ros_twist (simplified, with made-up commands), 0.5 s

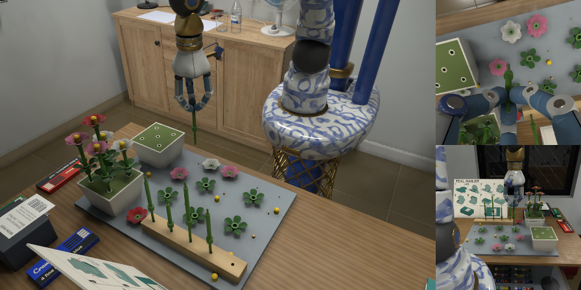R 412 -173 1027, 0 1 -100, 68 74 1, 4, tips 0 -10 146, 9 5 146, -9 5 146. Base. Camera 968 263 1426, -67 -44 -60, -54 84 -1

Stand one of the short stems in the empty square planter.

twist: {linear: {x: -0.065, y: -0.176, z: -0.003}, angular: {x: 0.00, y: 0.00, z: 0.00}}
gripper: {position: 0.000}
thumb: {thumb_x: 0.000, thumb_y: -0.003, thumb_z: 0.000}
index: {index_x: 0.000, index_y: 0.000, index_z: 0.000}
middle: {middle_x: -0.002, middle_y: 0.002, middle_z: 0.002}
cmd_vel: {linear: {x: 0.000, y: 0.000}, angular: {z: 0.000}}
